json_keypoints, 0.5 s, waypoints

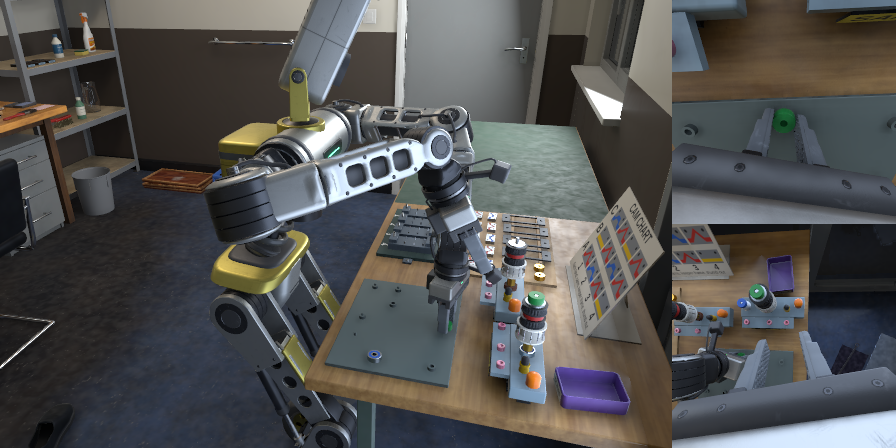R 448 -252 279, 45 12 -88, 26 -97 0, 38. L 387 -84 23, 0 0 -100, -24 -97 0, 26. Base. Camera 472 -1044 703, -29 86 -43, 95 32 -2
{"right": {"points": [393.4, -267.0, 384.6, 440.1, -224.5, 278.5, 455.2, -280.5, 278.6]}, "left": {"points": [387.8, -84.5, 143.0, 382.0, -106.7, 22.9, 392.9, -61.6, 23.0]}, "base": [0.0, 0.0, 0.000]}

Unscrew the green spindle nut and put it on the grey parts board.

{"right": {"points": [393.3, -266.7, 384.7, 439.9, -224.2, 278.6, 455.0, -280.2, 278.7]}, "left": {"points": [387.6, -84.6, 142.4, 380.7, -111.7, 22.3, 393.9, -56.9, 22.4]}, "base": [-0.1, 0.0, 0.000]}
